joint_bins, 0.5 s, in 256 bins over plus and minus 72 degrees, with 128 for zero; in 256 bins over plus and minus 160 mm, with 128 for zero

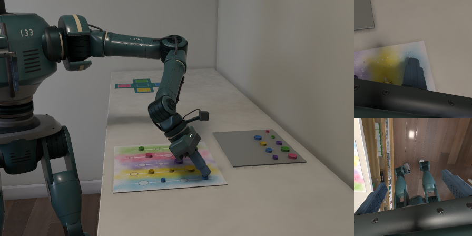R joints 113 28 -85 112 -65 96 -94, 347 -61 281, 0 0 -100, 0 -100 0, 110. L joints 83 64 -106 99 -136 70 100, 516 440 26, 39 44 -81, 75 -66 0, 0. Torso joints 418. Base. Camera 1334 -53 510, -85 42 -33, 45 90 0

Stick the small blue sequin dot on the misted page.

128 128 128 129 128 128 128 255 133 132 126 132 130 130 125 0 130 128 128 128
